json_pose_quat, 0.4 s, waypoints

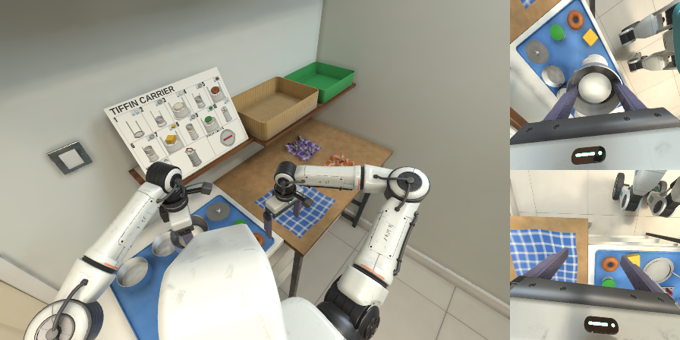R 379 -363 157, 0 0 -100, 0 100 0, 128. L 468 -64 278, 0 0 -100, -96 28 0, 85. Base. Camera 38 -4 900, 59 -43 -69, -62 -78 -5
{"right": {"position": [0.379, -0.363, 0.157], "rotation": [0.001, 0.001, 1.000, 0.002], "gripper": 0.128}, "left": {"position": [0.468, -0.064, 0.278], "rotation": [0.001, 0.600, -0.800, 0.000], "gripper": 0.085}, "base": [0.000, 0.000, 0.000]}

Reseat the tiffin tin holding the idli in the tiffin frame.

{"left": {"position": [0.468, -0.063, 0.272], "gripper": 0.094}}
